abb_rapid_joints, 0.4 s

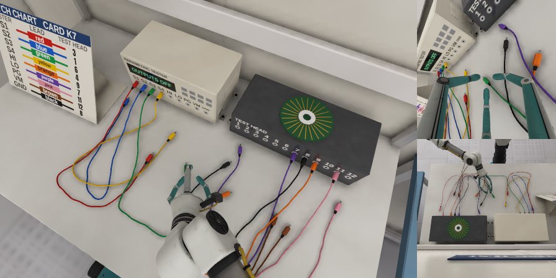R joints 129 68 -124 133 -120 42 50, 550 -138 55, 65 37 -67, -58 -33 -74, 36, tips 0 -24 199, 21 12 199, -21 12 199. Torso joints 254. Base. Camera 386 -288 724, 40 21 -89, 47 -88 0
MoveAbsJ [128.7,68.1,-123.9,132.6,-120.1,41.5,49.7], vmax, fine, tool0;
g_MoveTo 35.5;
Set_thumb [0.0,-24.1,199.5];
Set_index [21.1,11.7,199.2];
Set_middle [-21.1,12.1,199.4];
Set_torso [253.7];
Set_base [0.0,0.0,0.0];

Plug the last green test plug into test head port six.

MoveAbsJ [124.9,61.7,-121.1,131.6,-124.5,44.4,58.5], vmax, fine, tool0;
g_MoveTo 25.7;
Set_thumb [0.0,-19.1,199.5];
Set_index [17.1,9.7,199.2];
Set_middle [-17.0,10.1,199.4];
Set_base [0.1,-0.1,0.0];
